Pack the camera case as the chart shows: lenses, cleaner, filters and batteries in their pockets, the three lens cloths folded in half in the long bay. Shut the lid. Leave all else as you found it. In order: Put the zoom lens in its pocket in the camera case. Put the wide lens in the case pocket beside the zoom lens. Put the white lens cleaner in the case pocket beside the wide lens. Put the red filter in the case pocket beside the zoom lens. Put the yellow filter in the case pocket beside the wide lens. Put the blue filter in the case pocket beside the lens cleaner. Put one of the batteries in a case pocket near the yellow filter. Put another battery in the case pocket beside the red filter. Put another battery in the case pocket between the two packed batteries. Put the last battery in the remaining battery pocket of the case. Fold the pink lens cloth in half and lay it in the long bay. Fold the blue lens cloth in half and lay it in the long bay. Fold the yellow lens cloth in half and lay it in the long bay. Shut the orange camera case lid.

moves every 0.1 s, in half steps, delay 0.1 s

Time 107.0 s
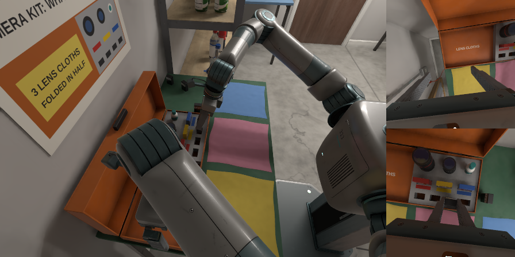C550 R506658395475597503516501599035e570586464 L489622293500600500515500599128e548574235

R501514502
R501512502
R501512502
R503512500
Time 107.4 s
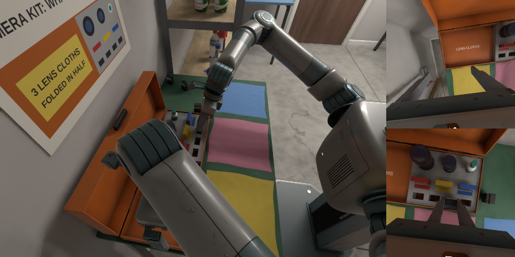C550 R506660395475597503516501599035e569588464 L489622293500600500515500599128e548574235

R503514500
R503514500e496504498
R502514499
R502514499
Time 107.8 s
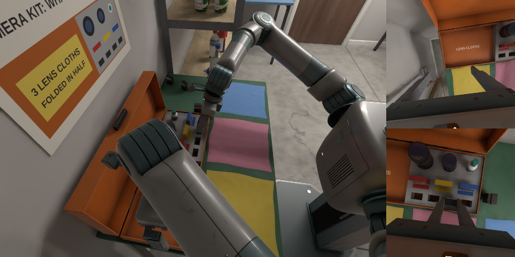C550 R507663395475597503516501599035e569589464 L489622293500600500515500599128e548574235

R502512499
R501512502
R501508502
R501498502
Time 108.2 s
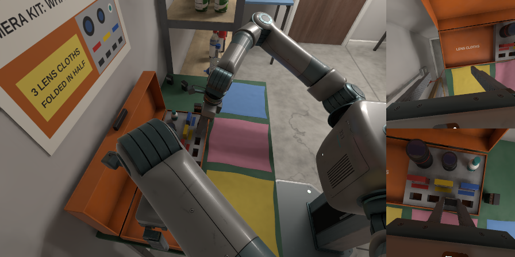C550 R506664395475597503516501599035e569589464 L489622293500600500515500599128e548574235

hold
hold
hold
hold
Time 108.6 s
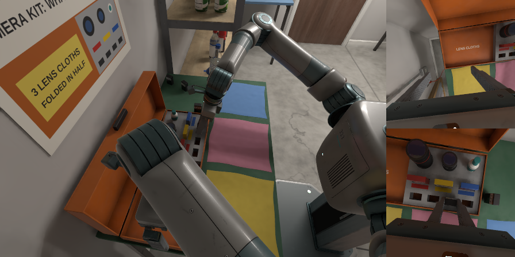C550 R506664395475597503516501599035e569589464 L489622293500600500515500599128e548574235

R503498500
R503498500501500502509
hold
hold
hold
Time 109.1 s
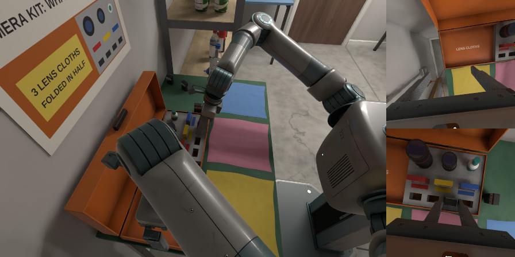C550 R506664395474597504516500599044e569589464 L489622293500600500515500599128e548574235

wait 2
R503492500
R503484500
R503470500
R503456500
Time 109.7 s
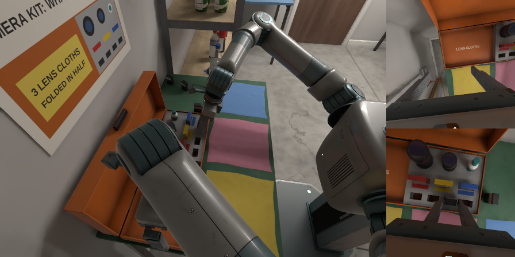C550 R507663395474597504516500599044e569589464 L489622293500600500515500599128e548574235

R504442502
R504434505500502500497
R501434520500506500500
R496442537500510500497
